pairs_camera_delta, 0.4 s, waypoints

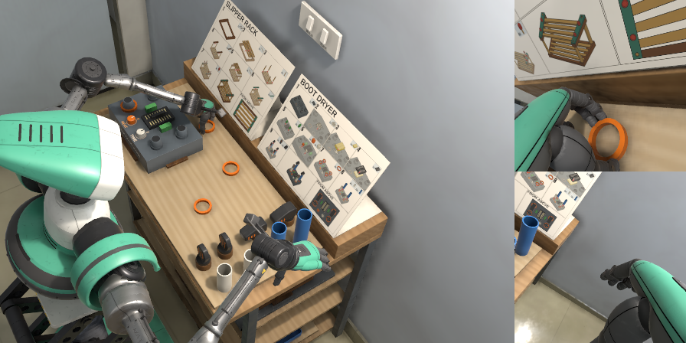R 96 236 1458, -5 63 77, 84 -39 38, 96, tips 15 -12 123, 21 106 124, 4 106 125, -13 107 122, -28 104 102. L -181 -167 2170, -5 63 77, -29 73 -62, 50, tips 15 -14 125, 24 -80 125, 6 -79 125, -10 -40 63, -21 -39 57. Base. Camera 2378, 5 -63 -77

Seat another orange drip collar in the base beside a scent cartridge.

R: position x=+0 y=+0 z=+0 | L: position x=-8 y=-37 z=-37 rotation rx=+0.0 ry=+0.1 rz=-0.1 grip=-15 thumb thumb_x=+2 thumb_y=-21 thumb_z=-3 index index_x=-1 index_y=+13 index_z=-2 middle middle_x=+0 middle_y=+12 middle_z=-3 ring ring_x=+0 ring_y=+0 ring_z=-4 little little_x=+0 little_y=-1 little_z=-4 | base forward=+0 left=+0 turn_left=+0.0
